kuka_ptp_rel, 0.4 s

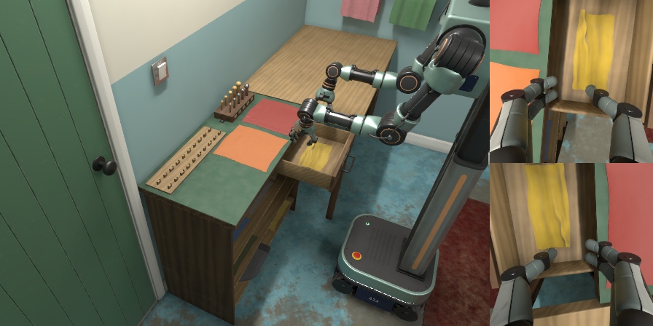R joints 14 -8 77 8 -84 1, 522 -117 843, 11 27 -96, 99 -2 11, 43, tips 0 -31 146, 12 29 147, -12 29 147. L joints 13 -8 77 13 -82 2, 520 97 843, 13 -35 -93, -99 -6 -12, 43, tips 0 30 145, 12 -29 147, -12 -29 147. Torso joints 844. Base. Camera 162 1356 1828, 34 -67 -66, -89 -46 1

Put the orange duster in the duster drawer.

R: PTP_REL {A1 2.32, A2 0.16, A3 0.35, A4 0.53, A5 -3.36, A6 0.40}
R: GRIP(50.0)
R: SET_thumb({thumb_x 0.0, thumb_y -4.0, thumb_z 0.0})
R: SET_index({index_x 0.0, index_y 3.6, index_z 0.0})
R: SET_middle({middle_x 0.0, middle_y 3.6, middle_z 0.1})
L: PTP_REL {A1 2.37, A2 -0.21, A3 0.63, A4 -0.54, A5 -3.88, A6 0.89}
L: GRIP(50.3)
L: SET_thumb({thumb_x 0.0, thumb_y 2.5, thumb_z 0.0})
L: SET_index({index_x 0.0, index_y -2.9, index_z 0.0})
L: SET_middle({middle_x 0.0, middle_y -1.4, middle_z 0.0})
